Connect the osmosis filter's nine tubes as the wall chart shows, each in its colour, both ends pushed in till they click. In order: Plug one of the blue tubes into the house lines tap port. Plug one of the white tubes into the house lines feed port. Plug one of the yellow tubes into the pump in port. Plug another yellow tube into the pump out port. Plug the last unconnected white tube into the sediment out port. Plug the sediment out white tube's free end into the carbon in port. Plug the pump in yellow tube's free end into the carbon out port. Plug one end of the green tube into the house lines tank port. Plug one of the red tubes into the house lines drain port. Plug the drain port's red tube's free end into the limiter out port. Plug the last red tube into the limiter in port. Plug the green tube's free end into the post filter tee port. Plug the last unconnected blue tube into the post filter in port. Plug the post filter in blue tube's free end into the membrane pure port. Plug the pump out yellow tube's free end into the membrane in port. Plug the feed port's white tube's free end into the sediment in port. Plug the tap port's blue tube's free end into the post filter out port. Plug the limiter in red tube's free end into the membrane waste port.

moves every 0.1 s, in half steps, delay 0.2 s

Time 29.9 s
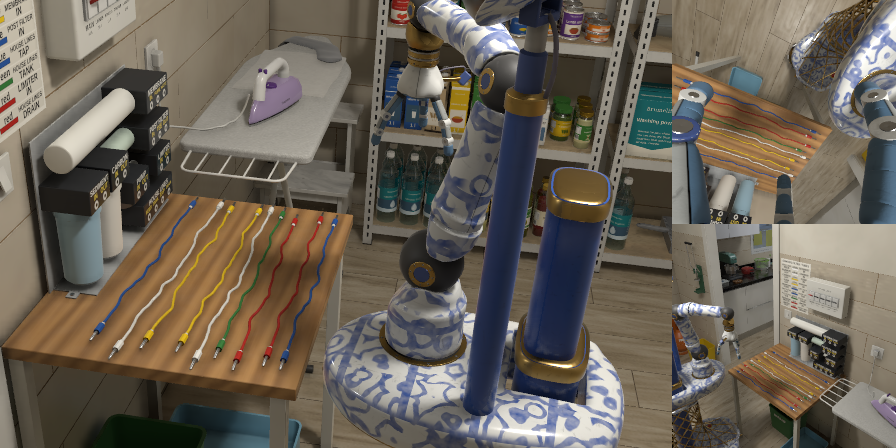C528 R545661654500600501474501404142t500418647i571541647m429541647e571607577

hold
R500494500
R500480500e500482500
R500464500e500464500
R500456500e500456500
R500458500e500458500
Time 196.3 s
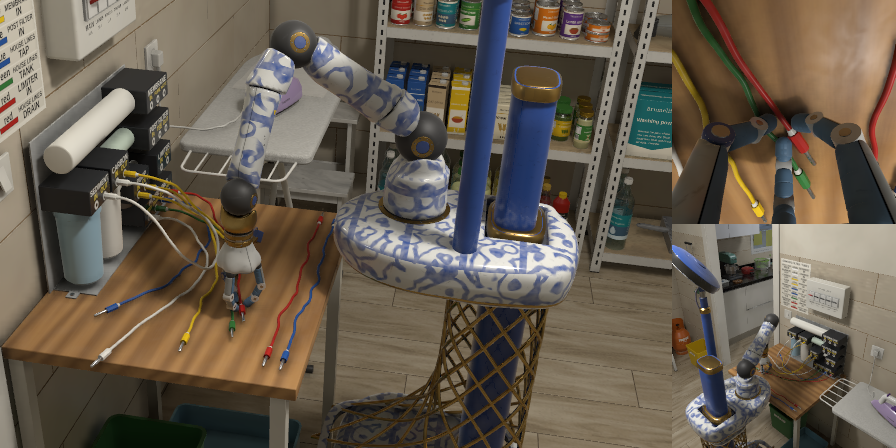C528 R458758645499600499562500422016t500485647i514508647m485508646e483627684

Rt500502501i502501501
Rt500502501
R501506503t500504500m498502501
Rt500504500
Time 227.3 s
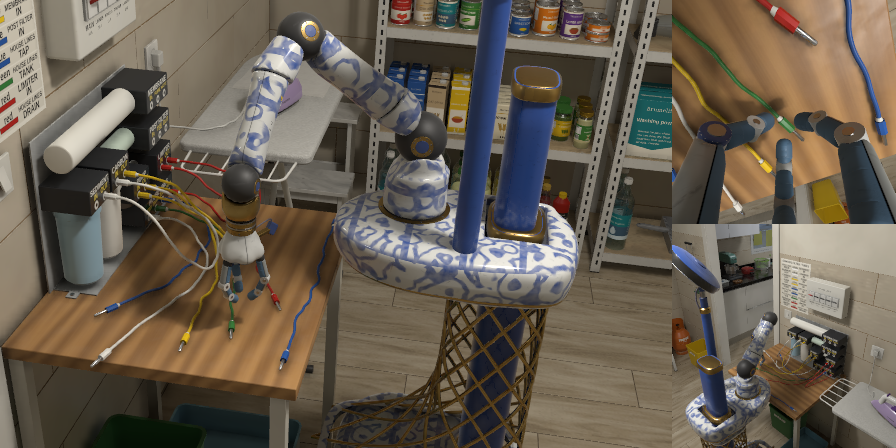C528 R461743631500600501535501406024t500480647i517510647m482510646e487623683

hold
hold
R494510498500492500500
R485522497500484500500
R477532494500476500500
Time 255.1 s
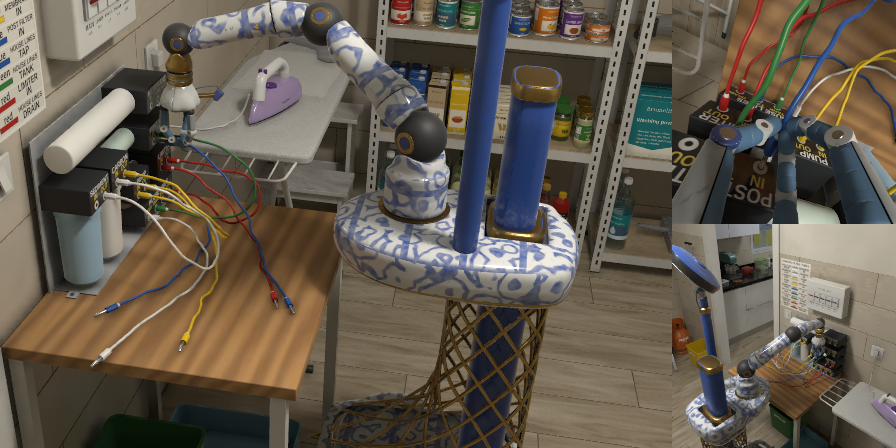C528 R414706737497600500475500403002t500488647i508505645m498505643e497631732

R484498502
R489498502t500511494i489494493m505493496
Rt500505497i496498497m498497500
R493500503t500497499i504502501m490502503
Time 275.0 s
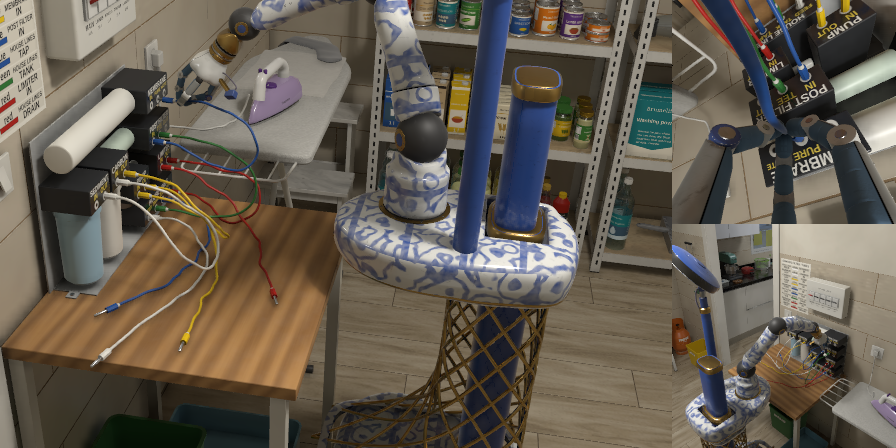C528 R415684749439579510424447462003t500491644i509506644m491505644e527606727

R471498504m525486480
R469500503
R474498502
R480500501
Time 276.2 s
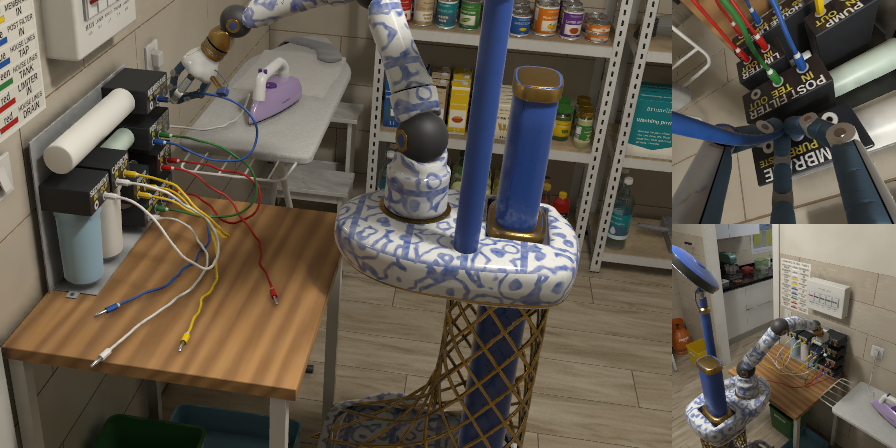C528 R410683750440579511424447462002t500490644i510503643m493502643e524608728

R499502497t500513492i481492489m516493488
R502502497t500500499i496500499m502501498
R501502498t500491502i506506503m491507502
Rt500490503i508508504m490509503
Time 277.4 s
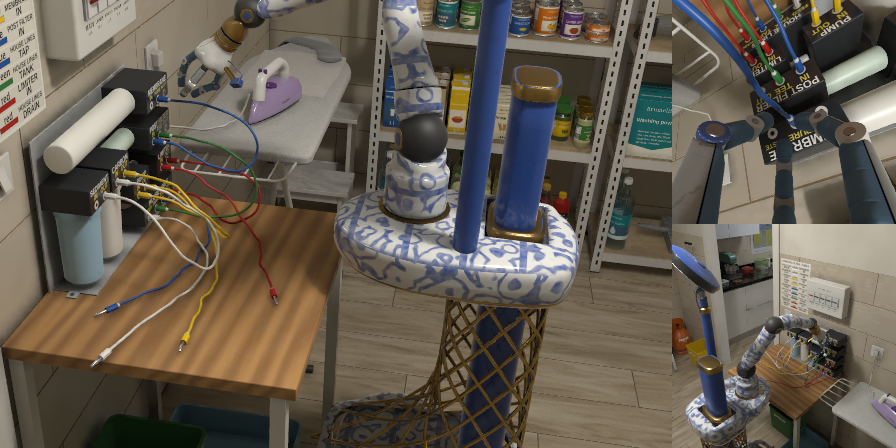C528 R422674745440579510425448459024t500480647i517510647m483510647e535602724

R517526420508474488500
R514534413506470487500
R514538411506468487500
R515540409509468487500
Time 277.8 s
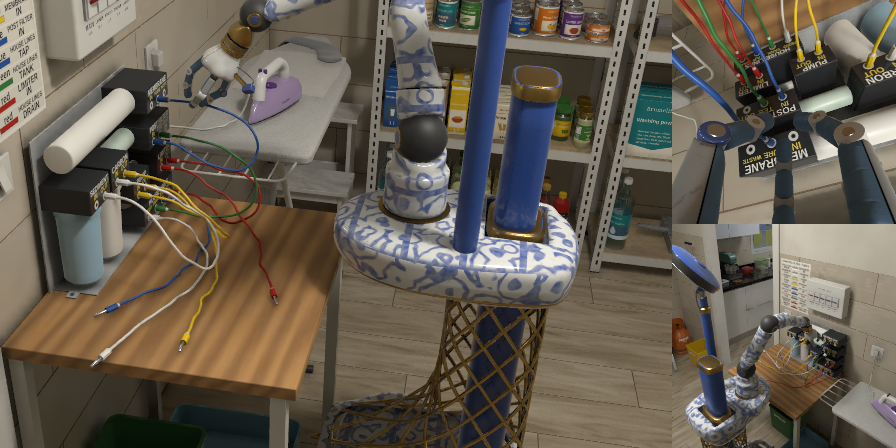C528 R426679729444583504430455444024t500480647i517510647m483510647e537599720

R513542408509466487500
R512542410509466487500
R512544410509468487500
R513546408507468486500
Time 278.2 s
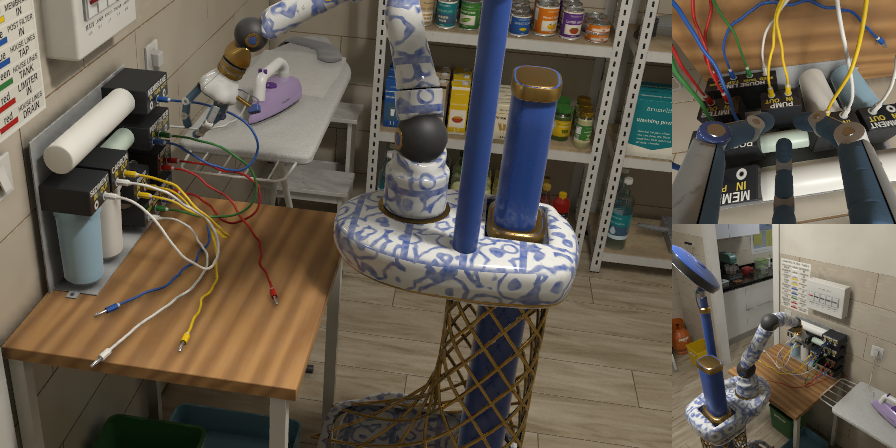C528 R429688708453588497443467425024t500480647i517510647m483510647e532600718

R512546410507466486500
R511546411509466487500
R509546410509468487500
R508546412508468488500
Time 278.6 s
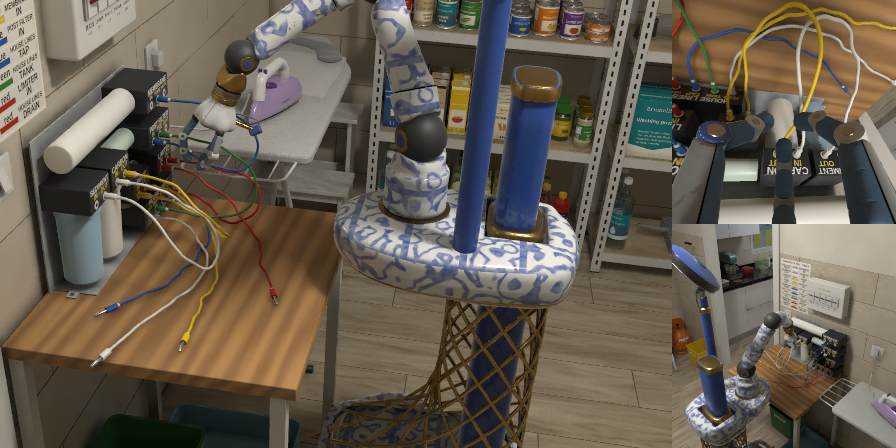C528 R432699687464593492461478411024t500480647i517510647m483510647e522602716

R508548412508468488500
R507546413508468488500
R505546412508470488500
R506546415508470488500
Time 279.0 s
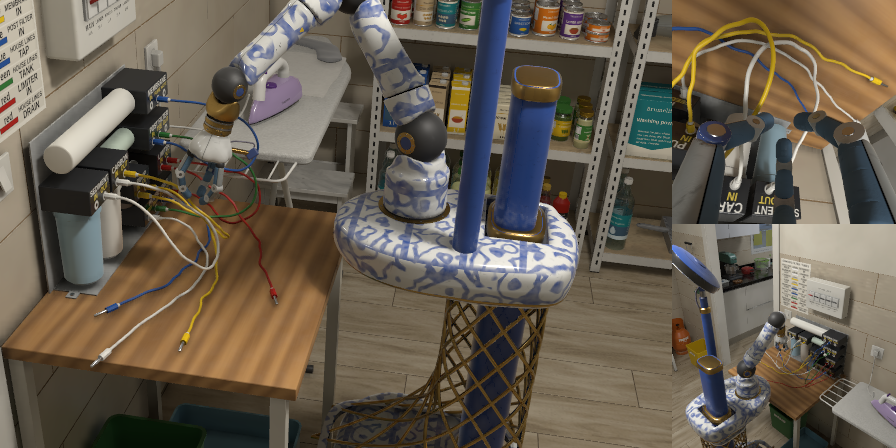C528 R434710667475596491483486402024t500480647i517510647m483510647e508608712

R506546415508470488500
R506546415509470489500
R507548413508470491500
R507550413507470490500
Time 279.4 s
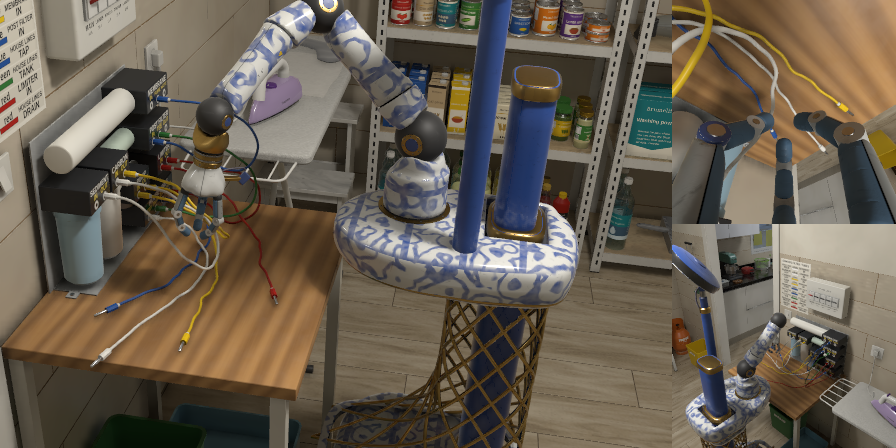C528 R436721648486599493505494400024t500480647i517510647m483510647e493618703

R505550412508470488500
R505550412508470488500
R505550424507474493500
R505548438506480494500
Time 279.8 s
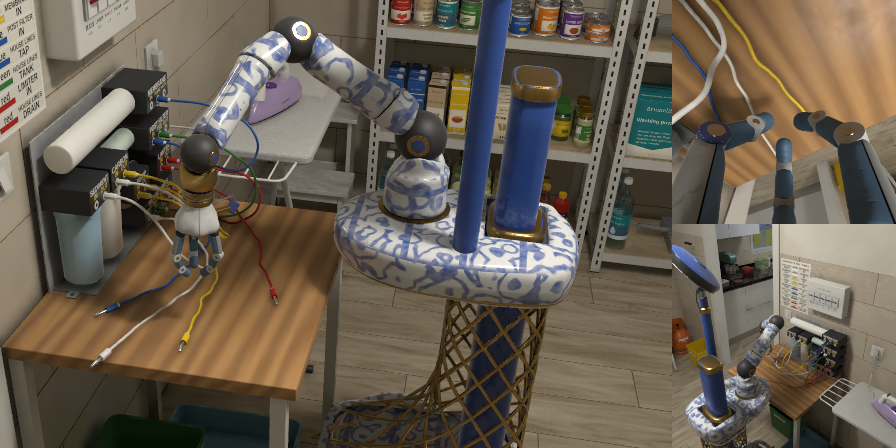C528 R437733628497600497528498404024t500480647i517510647m483510647e480631689

R504536462502488497500
R501524484500494500500
R501512496
hold
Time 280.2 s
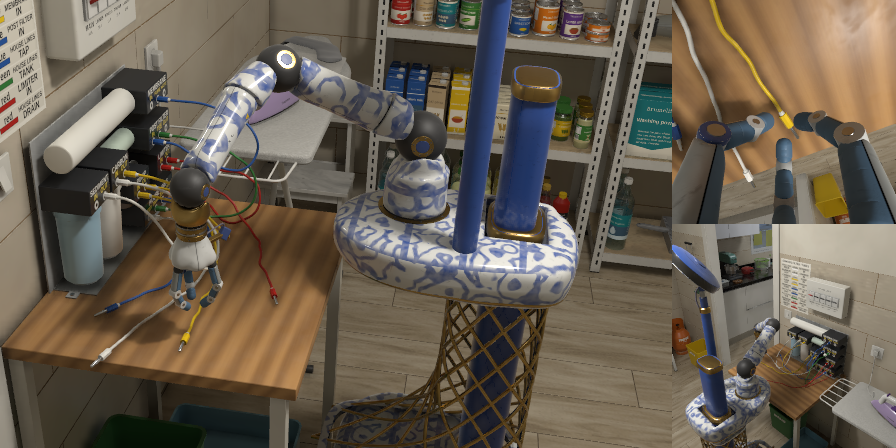C528 R438741619500600500538500408024t500480647i517510647m483510647e476640680

hold
hold
hold
R494510501
R489522502
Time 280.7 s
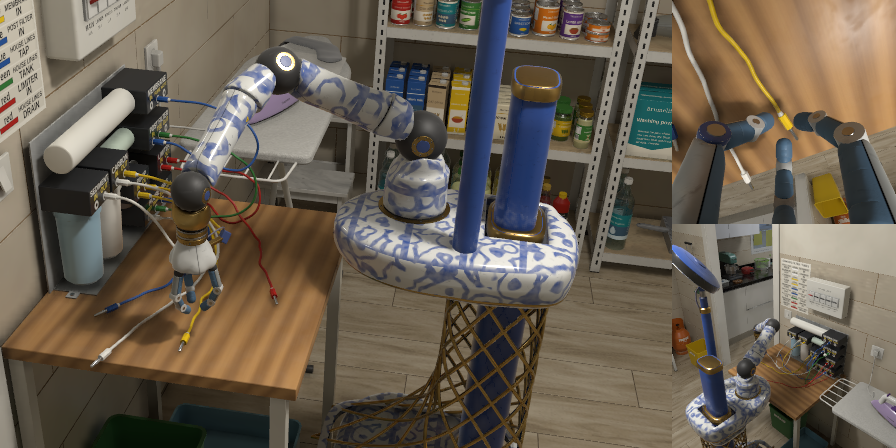C528 R438742619500600500538500408024t500480647i517510647m483510647e476640680

R483534501
R481540499
R486538500
R490532501500500500500
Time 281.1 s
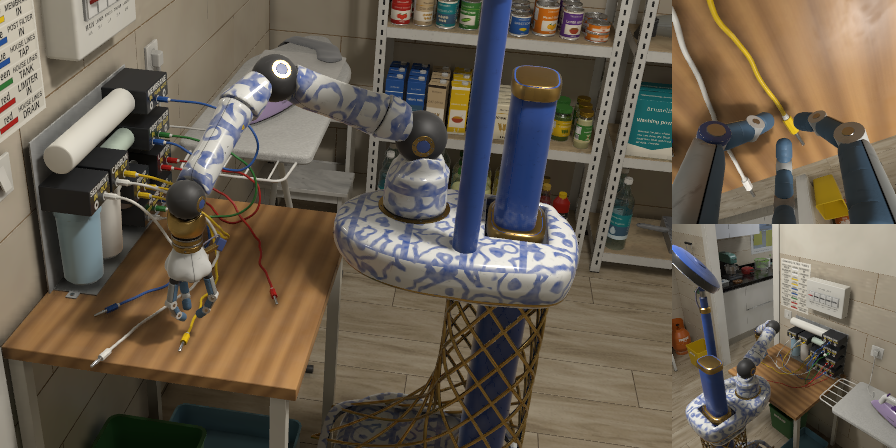C528 R435749619500600500538500408024t500480647i517510647m483510647e473646679

R496526499
R500522500
R502518501
R500512500t500503500i497498500m503498500
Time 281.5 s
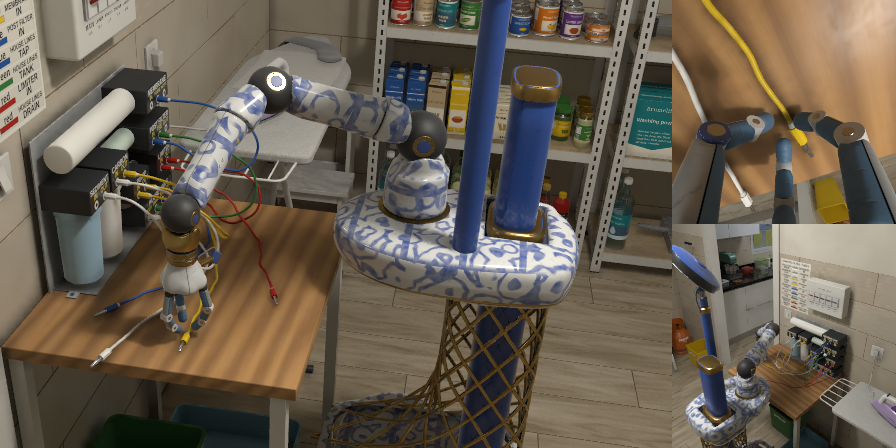C528 R434755619500600500538500408024t500480647i517510647m483510647e472650677

R500510500t500505500i496497500m504497500
R500510500t500501499i498499499m502499499
R499506502t500507497i491495496m508495496
Rt500513494i484491491m516491491
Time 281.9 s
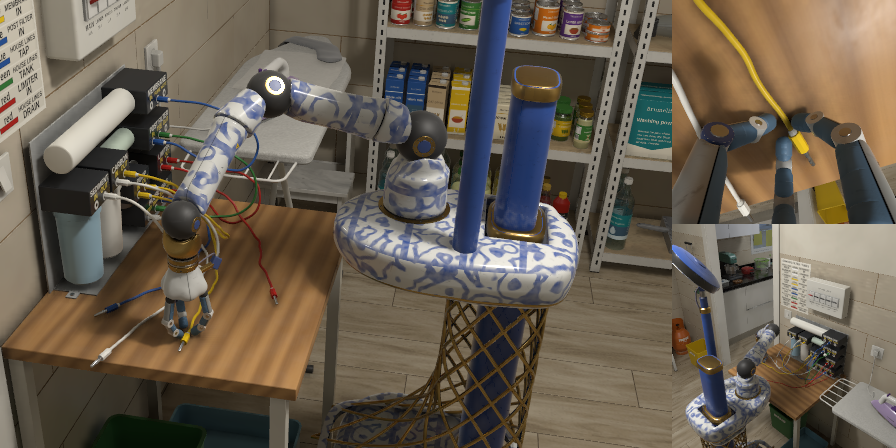C528 R434758619500600500538500408017t500483647i514508647m485508647e472652677

Rt500514494i483490490m517490490
Rt500514493i482489487m517491489
Rt500507497i488492493m509498496
Rt500503499i492494496m505501499
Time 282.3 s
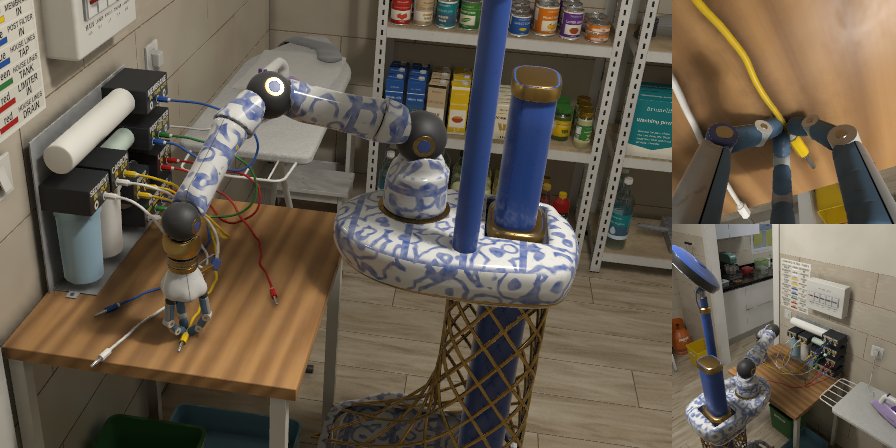C528 R434758619500600500538500408003t500490644i510507645m493500642e472652677

R500498500t500503499
R501486498i491493495
R500472500t500504498i490493494m505501498
R502456501t500505498
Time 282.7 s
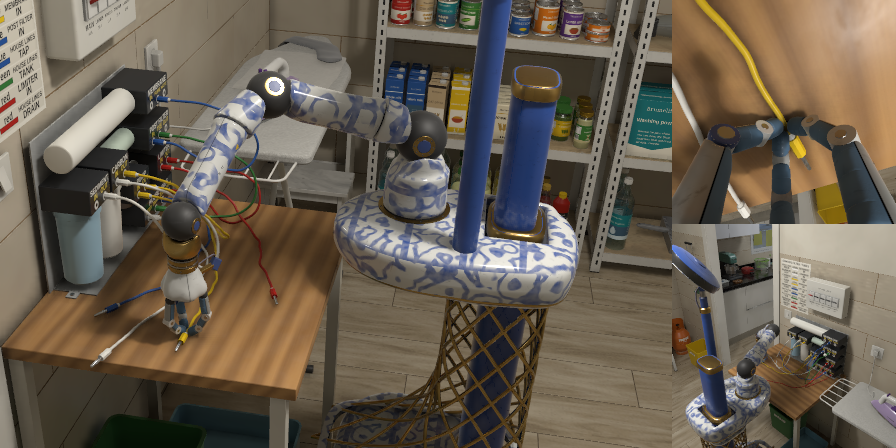C528 R434757619500600500538500408003t500490644i510507646m493500642e472651677

R502446501m506501498
R500454500
R500466500
R500482500m506500498
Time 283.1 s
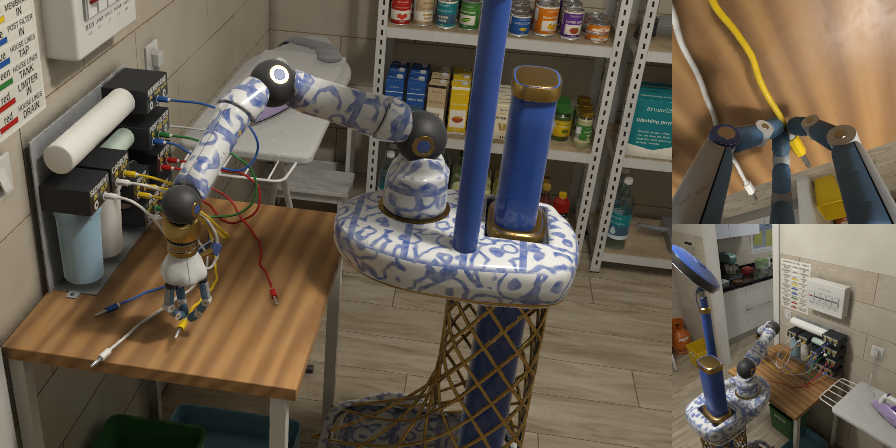C528 R434747619500600500538500408003t500491645i510507646m493500642e474645679

hold
hold
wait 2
R508498510500502500500
R518496519500506500500
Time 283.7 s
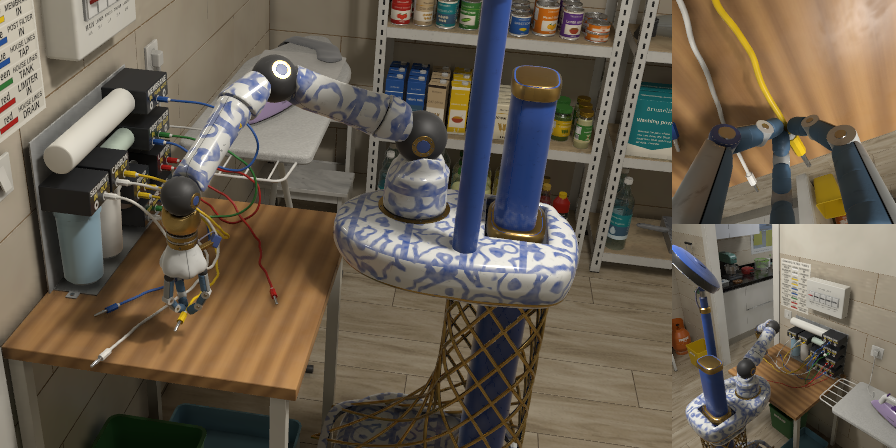C528 R434745619500600500538500408003t500491645i510507646m494500642e474644679

R534492535500512500500e511472534
R546492550500518500500
R554490563498522499500t500506497i488492493m507499497
R562490573498524499500t500508495i486491491m510498495
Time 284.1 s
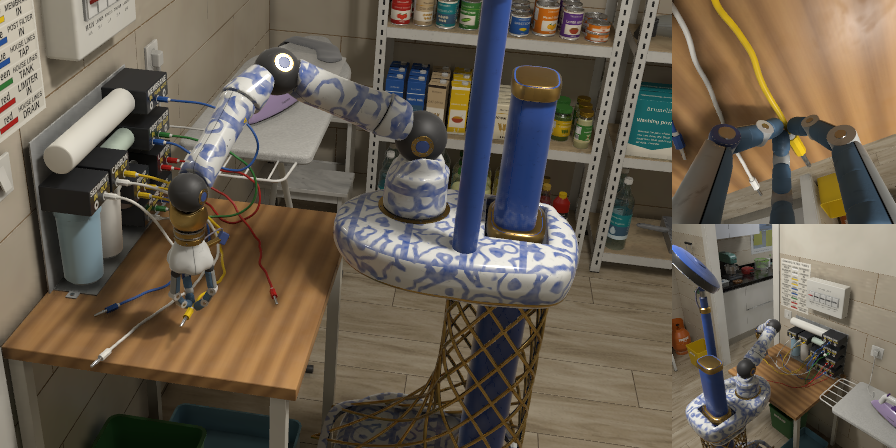C528 R439744625499600500532500405003t500491645i510507646m494500642e477637686

R563494578500524500500t500510494i483489489m512497493
R558496579501524498500t500512493i481488487m514495491
R554496581501524498500t500513492i479487485m516494489
R552496585499526497500t500515491i477486483m518493487
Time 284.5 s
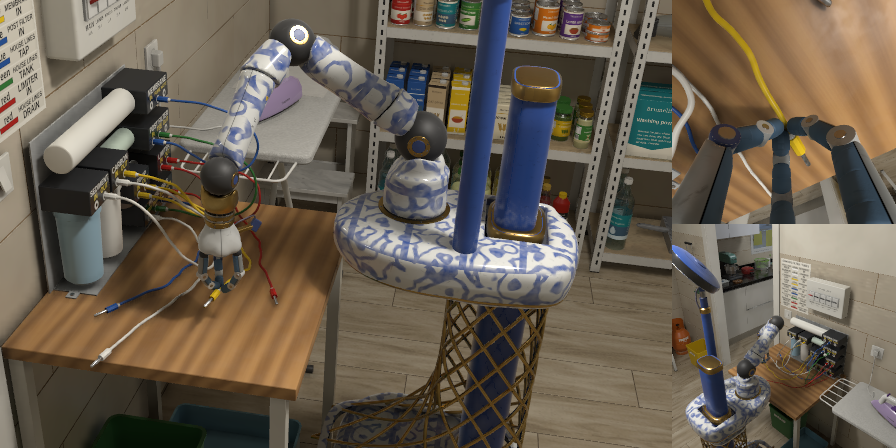C528 R452742641498600499514500401002t500491644i509507645m494500642e486625696

R549496585499526497500m518493488e543462543
R545494585500526500500e546464540
R542490588500528500500
R538488590501528498500t500513492i480488486m516495490
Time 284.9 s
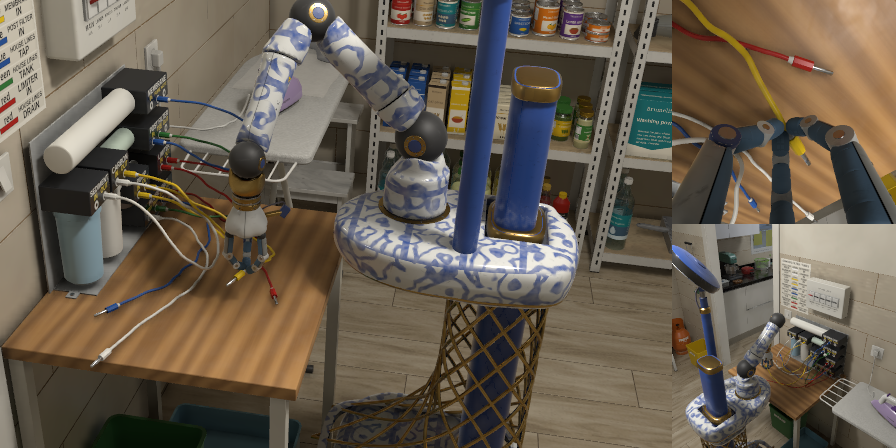C528 R463741659498600499495499400001t500491644i509506645m494499642e496615704

R530484589501528498500t500514492i479487485m517494489
R522478589500530500500t500513493i480488486m516495490
R516470592500532500500t500511494i482489488m514496492
R508464589500532500500t500509495i485490490m512497494
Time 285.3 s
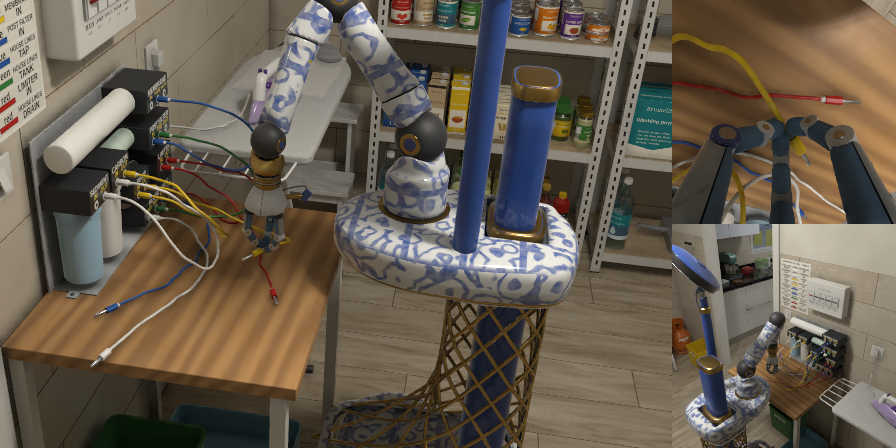C528 R471738680498600499473498404001t500491644i509506645m494500642e509607712

R497458584501532498500t500511494i483489488m513496492e558484532
R486452579501532498500t500513492i480488486m516495490
R475448574500530500500t500515491i478487484m518494488
R466444569500530500500t500516490i477486482m519493487
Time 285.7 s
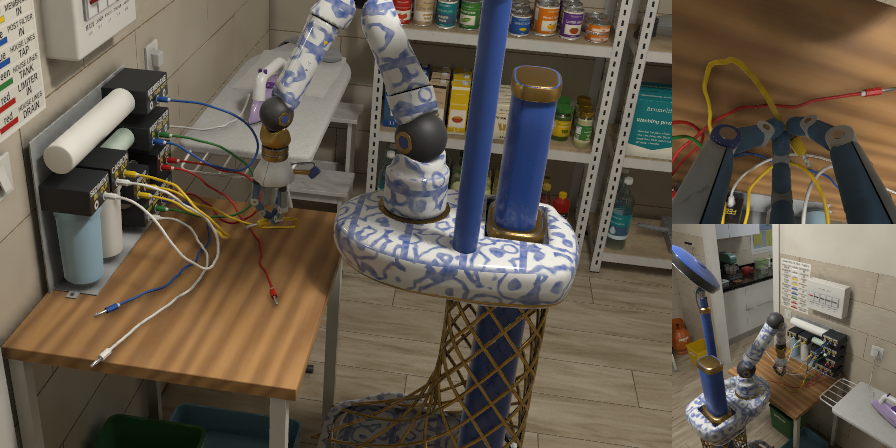C528 R471729699497600499450498413001t500491645i509506646m494500643e523603718

R457440561500528500500i477486483
R451438556502526501500
R445436550502524501500
R439434546500524500500
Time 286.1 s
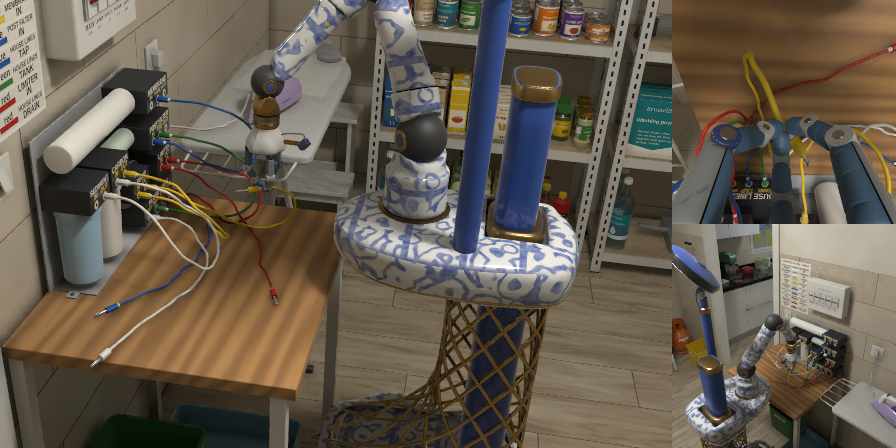C528 R463716714497600499432497427001t500491645i509505646m494500642e528602720

R435436543500524500500
R433436540502522501500
R430436533502520501500
R428438532502518501500e462524518
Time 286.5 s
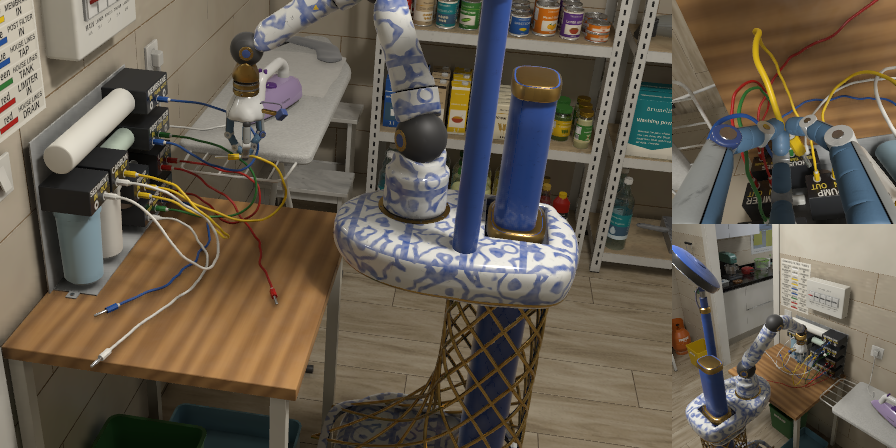C528 R450702725497600500420497440001t500491645i509505646m494500642e525604722

R427440531502518501500
R426444528501518503500
R427454523502514501500
R433468521502510501500
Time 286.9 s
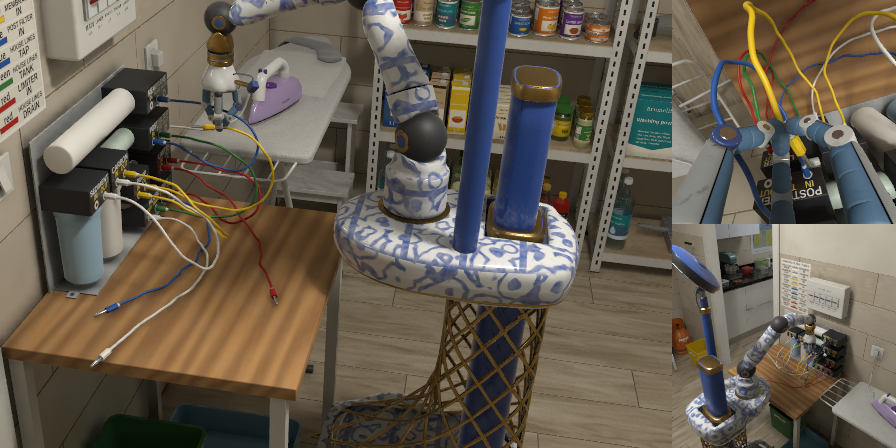C528 R435688732496600500412497453001t500491645i509505645m494500642e516610725

R445484514502508501500
R457498507
R469504503
R482506502t500514492i480489486m516495490
